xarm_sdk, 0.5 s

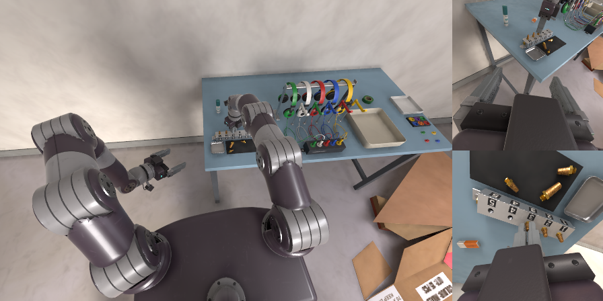R 629 -167 58, 11 0 -99, -47 88 -5, 7. L 444 138 149, 56 -69 -45, -79 -62 -3, 94. Camera 12 -12 841, 53 -10 -84, -18 -98 0
right.set_servo_cartesian([629.3, -167.1, 58.2, -177.3, 5.4, -152.0])
right.set_gripper_position(65)
left.set_servo_cartesian([443.9, 137.6, 148.5, -176.5, -63.3, -54.9])
left.set_gripper_position(850)

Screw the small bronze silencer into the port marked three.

right.set_servo_cartesian([629.0, -167.1, 57.5, -175.2, 3.1, -119.7])
right.set_gripper_position(201)
left.set_servo_cartesian([444.1, 137.1, 148.5, -176.4, -63.3, -55.0])
